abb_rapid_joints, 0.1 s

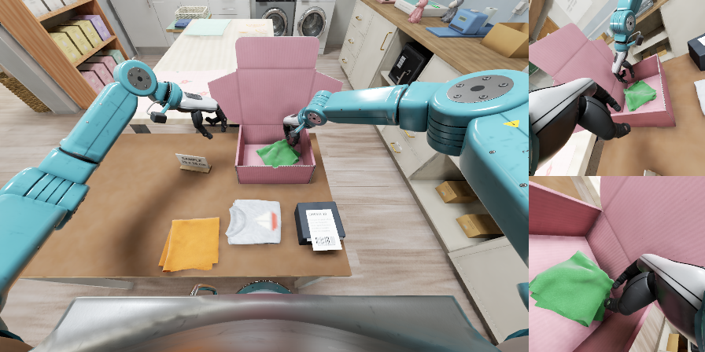R joints 97 16 -122 63 81 -30 32, 649 -104 889, 1 -6 -100, 89 45 -2, 13, tips 15 27 124, 15 67 125, 6 44 74. L joints 61 33 -39 87 77 -74 -22, 565 148 1003, 0 -15 -99, -54 83 -13, 17, tips 15 -25 124, 16 -70 125, 7 -43 74. Torso joints 321. Base. Head 0 54. Camera 136 0 1366, 58 0 -81, 0 -100 0
T_ROB_R: MoveAbsJ [97.3,16.4,-121.7,63.3,81.4,-30.5,32.5], vmax, fine, tool0;
T_ROB_R: g_MoveTo 13.5;
T_ROB_R: Set_thumb [14.8,26.8,124.3];
T_ROB_R: Set_index [15.2,67.0,125.4];
T_ROB_R: Set_middle [6.2,43.7,74.2];
T_ROB_L: MoveAbsJ [60.8,33.4,-38.8,86.6,77.1,-74.4,-21.8], vmax, fine, tool0;
T_ROB_L: g_MoveTo 16.8;
T_ROB_L: Set_thumb [15.1,-24.6,124.3];
T_ROB_L: Set_index [15.6,-69.7,125.3];
T_ROB_L: Set_middle [6.6,-43.2,74.4];
Set_torso [320.5];
Set_base [0.0,0.0,0.0];
Set_head [-0.1,54.4];

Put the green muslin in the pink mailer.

T_ROB_R: MoveAbsJ [93.4,14.6,-120.3,57.8,84.5,-30.2,25.3], vmax, fine, tool0;
T_ROB_R: g_MoveTo 13.6;
T_ROB_R: Set_thumb [14.9,26.9,124.3];
T_ROB_R: Set_index [15.1,67.0,125.4];
T_ROB_R: Set_middle [6.1,43.6,74.2];
T_ROB_L: MoveAbsJ [60.8,33.4,-38.7,86.7,77.1,-74.4,-21.8], vmax, fine, tool0;
T_ROB_L: g_MoveTo 16.6;
T_ROB_L: Set_thumb [15.0,-24.7,124.3];
T_ROB_L: Set_index [15.2,-70.2,124.8];
T_ROB_L: Set_middle [6.5,-43.2,74.2];
